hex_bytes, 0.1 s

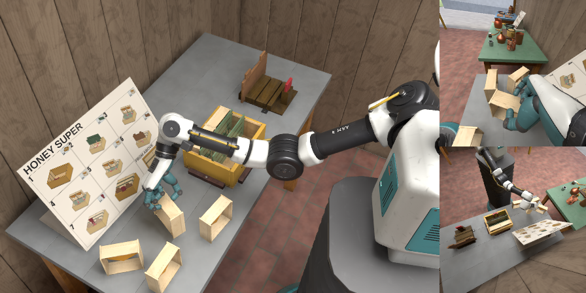R -145 1009 650, 29 88 -38, -79 0 -61, 19, tips 17 22 107, 17 69 108, 7 44 63, -10 41 57, -22 41 52. Base. Camera 1163, 0 76 65, 100 0 0

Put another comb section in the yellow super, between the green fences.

83879171B7CA805877F408008008008008008008008008007FC80F7F97F98117F1800800800
